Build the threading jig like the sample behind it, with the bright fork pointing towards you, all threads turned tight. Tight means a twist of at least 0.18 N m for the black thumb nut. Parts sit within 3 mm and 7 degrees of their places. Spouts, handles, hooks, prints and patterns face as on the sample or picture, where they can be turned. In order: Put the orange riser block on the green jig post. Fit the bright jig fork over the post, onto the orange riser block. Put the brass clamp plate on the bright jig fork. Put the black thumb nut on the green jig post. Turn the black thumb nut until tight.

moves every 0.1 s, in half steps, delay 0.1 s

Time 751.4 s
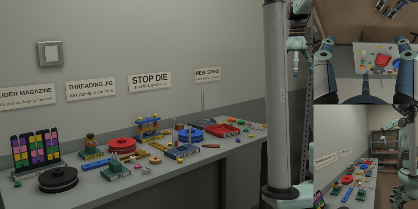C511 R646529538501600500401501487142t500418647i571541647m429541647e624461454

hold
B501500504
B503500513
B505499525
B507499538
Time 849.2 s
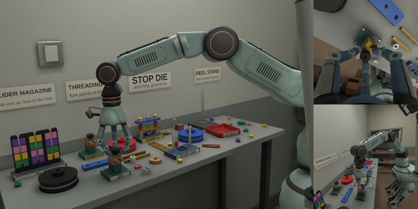C511 R461579459500600500571500571036t500474647i522513646m477512647e546498458

R501500502501392502500
R500500500501392502500
R500500500500390500500
R500500500500390500500
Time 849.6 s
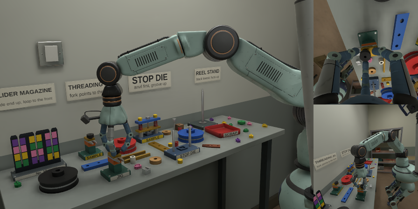C511 R461579459500600500496500600036t500474647i522513646m477512647e546498458

R500500500500390500500
R500500500500390500500
R500500500500390500500
R500500500500390500500
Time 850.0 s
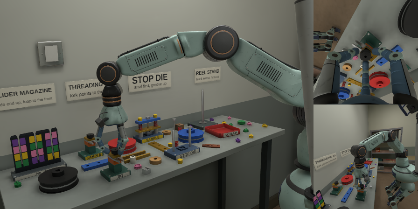C511 R461579459500600500423500564036t500474647i522513646m477512647e546498458

R500500500500392500500
R500500500500392500500
R500500500500390500500
R500500500500390500500
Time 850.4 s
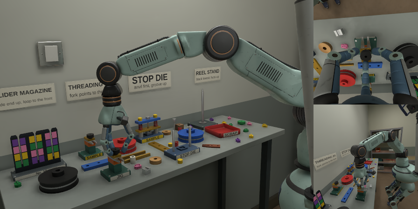C511 R461579459500600500401500487036t500474647i522513646m477512647e546498458

R500500500500392500500
R500500500500392500500
R500500500500390500500
R500500500500390500500
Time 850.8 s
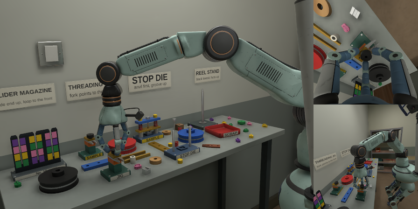C511 R461579459500600500444500417036t500474647i522513646m477512647e546498458

R500500500501392502500
R500500500501392502500
R500500500500390500500
R500500500500390500500
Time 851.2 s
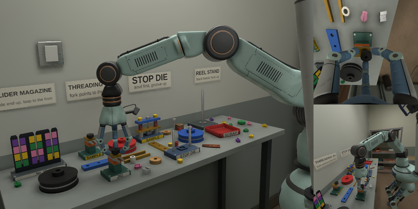C511 R461579459500600500523501403036t500474647i522513646m477512647e546498458

R500500500500390500500
R500500500500394500500t500505500i496498500m505498500
R500500500500412500500
R500500500500438500500t500505500m505498500
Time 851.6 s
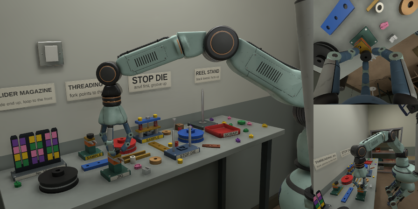C511 R461579459500600500587500451034t500475647i522512646m478512647e546498458

R500500500500466500500t500505500i496498500m505497500
Rt500505500m501500500
Rt500500499i499499500m500501499
Rt500506497i494496497m509496496
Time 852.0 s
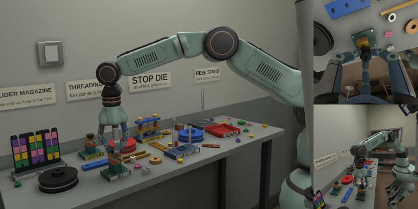C511 R461579459500600500598500479026t500480647i518511647m481510647e546498458

R500500500500504500500t500510495i488493494m516492493
R500500500500524500500t500511495i488493493m516492492
R501500502500548500500i488493494m515492493
R501500502500576500500
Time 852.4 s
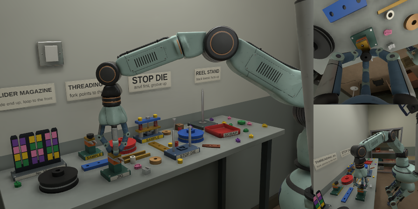C511 R461580459500600500594500466023t500481646i517509646m483510646e546498458

R501498502500598500500m514491493
R501498502500608500500t500512495i486493493m515490492
R500500500500608500500t500513494i484492491m517489490
R500500500500610500500t500514493i482491490m519488489
